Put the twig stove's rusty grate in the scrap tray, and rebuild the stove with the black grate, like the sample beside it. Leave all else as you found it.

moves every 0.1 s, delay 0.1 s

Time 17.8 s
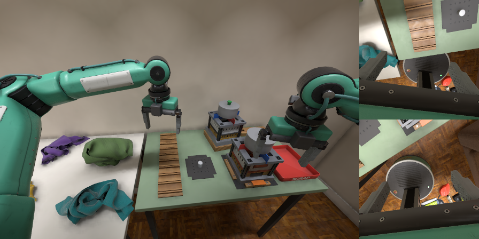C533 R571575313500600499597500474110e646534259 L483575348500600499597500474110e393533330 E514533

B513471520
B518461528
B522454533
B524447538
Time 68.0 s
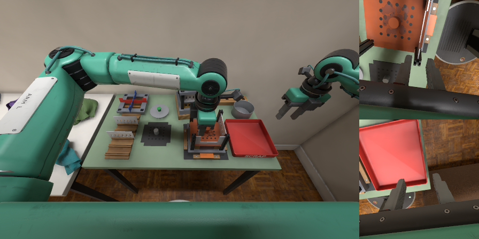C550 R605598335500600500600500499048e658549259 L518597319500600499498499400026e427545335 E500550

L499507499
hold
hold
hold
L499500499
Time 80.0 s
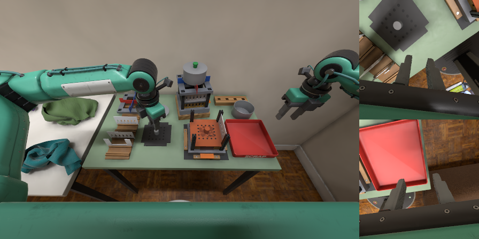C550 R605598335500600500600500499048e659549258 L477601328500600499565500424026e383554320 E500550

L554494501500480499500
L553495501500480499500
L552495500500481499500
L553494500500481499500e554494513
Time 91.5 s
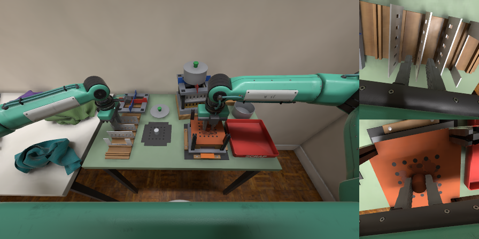C550 R531615335501600500600499499023e621551315 L424625348500600500499500400026e353567288 E500550

R500462499 L516473498500485500500
R501460499 L525487498500477500500
R503454499 L530496498500471500500
R507450499 L532501497500469500500
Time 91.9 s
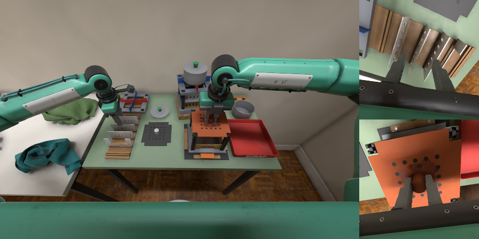C550 R531602335501600500600499499023e621543314 L430616347500600500520500402048e356565293 E500550

R517454499 L533503497500468500500
R527464500e520486481 L533503497500468500500e520505523
R539485501e528497474 L532503497500469500500e521504521
R547503502e534509470 L533503497500469500500e522506521
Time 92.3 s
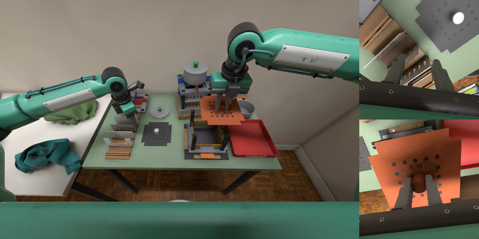C550 R540582335500600500600500499023e627535309 L445617346500600500566500425048e364567302 E500550

R550518502e534517468 L533503497500468500500e522508520
R548525502e531519467 L532503497500468500500e524509519
R546528501e528519467 L531504497500468500500e524509518
R545528501 L531505497500469499500e524509517
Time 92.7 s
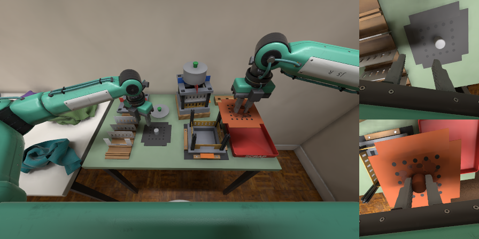C550 R560591336500600500600500499023e640540295 L458619345500600499593500462048e372570310 E500550

R544530501 L527513497500474499500
R541534502 L521520498500480500500
R535539502 L511521499500488500500
R528543501 L503516499
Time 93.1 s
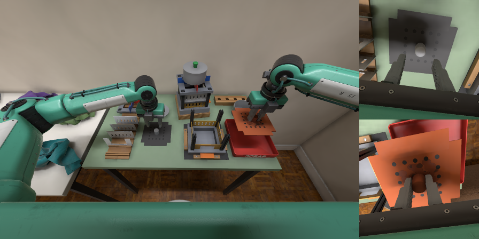C550 R578605337500600500600500499023e650548281 L469625345500600499600500497048e381575316 E500550

R518544500 L499509499501499499500
R510542499e502510497
R504530499 L499500499500500500500
R501518499
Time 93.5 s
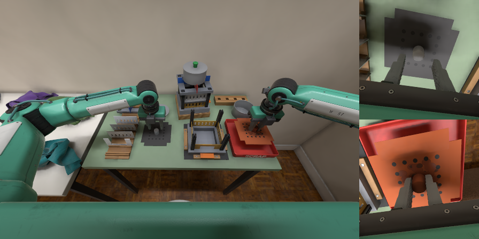C550 R585623337500600499600500499023e653554275 L469629345500600500600500499048e382577316 E500550

R499508499
hold
hold
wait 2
R498498499
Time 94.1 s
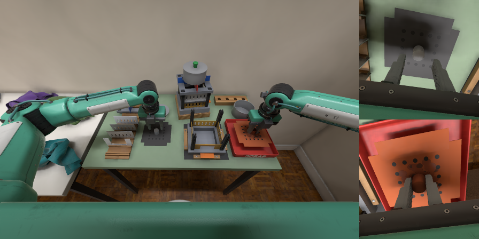C550 R586627337500600500600500499023e653555275 L469629345500600499600500498048e382577316 E500550

L498499499
R498498499
hold
hold
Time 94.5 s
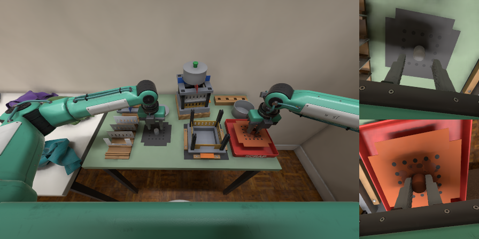C550 R585627337500600500600500499023e653555276 L469629345500600499600500498048e382577316 E500550

hold
R499507498
R499515497 L499501499
R499520497 L499506500
R499519499 L499513500
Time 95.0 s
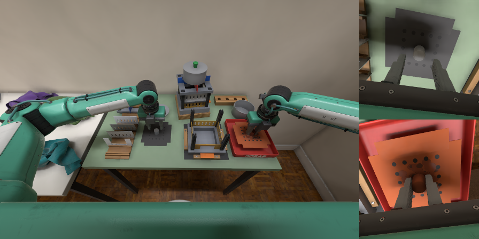C550 R585629337501600500600499499023e653556276 L469629345500600499600500498048e382578316 E500550

R499515499 L500517500501500500500
R500510499 L499519500
R500506499 L499516499
R499503499 L499512499
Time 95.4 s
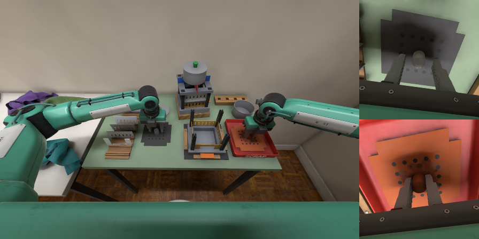C550 R585637337500600500600500499023e652559277 L469636345500600500600500498048e382581315 E500550

R499500499 L499506499
hold
hold
R500500499500500500525 L500499500500500500460
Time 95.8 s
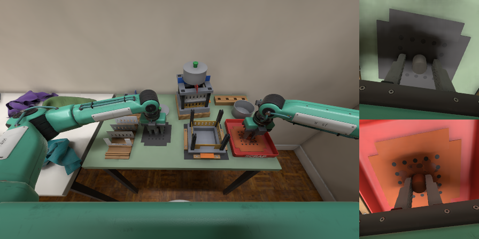C550 R585638337500600500600500499023e652559277 L469639345500600500600500498048e382583314 E500550

L500499500500500500460
L500499499500500500460
L499499499501500500473
hold
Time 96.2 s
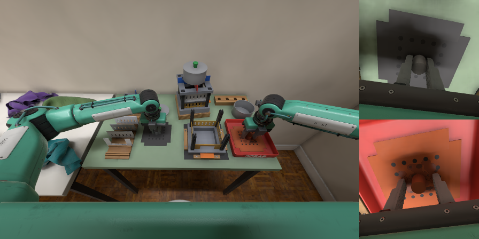C550 R585638337500600499600500499048e652559277 L469639345500600500600500499023e382583314 E500550

L499499499
R499499500
hold
R499499499
